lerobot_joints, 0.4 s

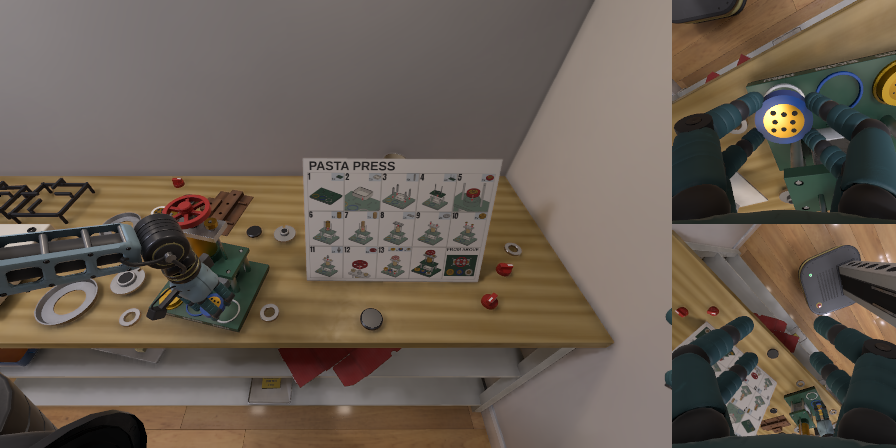R joints 113 70 -72 130 -56 114 90, 299 -238 426, 0 0 -100, -93 36 0, 50, tips 19 -33 131, 19 33 131, -19 32 131, -19 -33 131. L joints 77 90 -104 121 -107 63 115, 354 374 95, 6 -2 -100, 17 99 -1, 33, tips 19 25 131, 19 -25 131, -19 -26 131, -19 26 131. Torso joints 793. Base. Head 17 46. Camera 129 25 669, 67 20 -72, 29 -96 0
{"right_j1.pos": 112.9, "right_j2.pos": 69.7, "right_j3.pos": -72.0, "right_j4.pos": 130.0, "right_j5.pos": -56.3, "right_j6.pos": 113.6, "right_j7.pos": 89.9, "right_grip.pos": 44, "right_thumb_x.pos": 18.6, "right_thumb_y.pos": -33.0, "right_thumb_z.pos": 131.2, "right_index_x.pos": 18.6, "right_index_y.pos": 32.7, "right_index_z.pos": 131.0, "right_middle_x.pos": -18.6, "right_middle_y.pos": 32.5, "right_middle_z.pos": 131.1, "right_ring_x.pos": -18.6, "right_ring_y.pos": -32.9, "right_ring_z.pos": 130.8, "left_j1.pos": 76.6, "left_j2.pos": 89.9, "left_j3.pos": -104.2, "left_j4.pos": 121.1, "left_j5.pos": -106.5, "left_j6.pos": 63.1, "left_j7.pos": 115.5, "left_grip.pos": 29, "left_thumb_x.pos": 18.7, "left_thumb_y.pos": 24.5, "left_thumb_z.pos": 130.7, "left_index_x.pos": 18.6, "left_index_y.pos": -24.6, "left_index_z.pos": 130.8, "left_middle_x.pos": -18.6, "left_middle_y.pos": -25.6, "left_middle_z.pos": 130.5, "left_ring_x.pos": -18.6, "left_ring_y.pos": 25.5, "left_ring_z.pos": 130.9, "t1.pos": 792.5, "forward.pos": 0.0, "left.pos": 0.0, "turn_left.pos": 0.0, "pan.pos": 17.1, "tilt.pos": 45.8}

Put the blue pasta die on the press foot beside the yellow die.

{"right_j1.pos": 113.0, "right_j2.pos": 69.7, "right_j3.pos": -72.0, "right_j4.pos": 130.1, "right_j5.pos": -56.3, "right_j6.pos": 113.6, "right_j7.pos": 89.9, "right_grip.pos": 45, "right_thumb_x.pos": 18.6, "right_thumb_y.pos": -33.4, "right_thumb_z.pos": 131.2, "right_index_x.pos": 18.6, "right_index_y.pos": 32.7, "right_index_z.pos": 130.8, "right_middle_x.pos": -18.6, "right_middle_y.pos": 32.8, "right_middle_z.pos": 131.1, "right_ring_x.pos": -18.6, "right_ring_y.pos": -32.9, "right_ring_z.pos": 130.7, "left_j1.pos": 73.9, "left_j2.pos": 90.0, "left_j3.pos": -104.2, "left_j4.pos": 108.4, "left_j5.pos": -102.3, "left_j6.pos": 57.5, "left_j7.pos": 115.3, "left_grip.pos": 16, "left_thumb_x.pos": 18.6, "left_thumb_y.pos": 20.0, "left_thumb_z.pos": 129.6, "left_index_x.pos": 18.6, "left_index_y.pos": -16.5, "left_index_z.pos": 128.7, "left_middle_x.pos": -18.6, "left_middle_y.pos": -16.6, "left_middle_z.pos": 128.5, "left_ring_x.pos": -18.6, "left_ring_y.pos": 16.6, "left_ring_z.pos": 127.9, "t1.pos": 792.6, "forward.pos": 0.1, "left.pos": 0.1, "turn_left.pos": 0.0, "pan.pos": 17.1, "tilt.pos": 45.8}
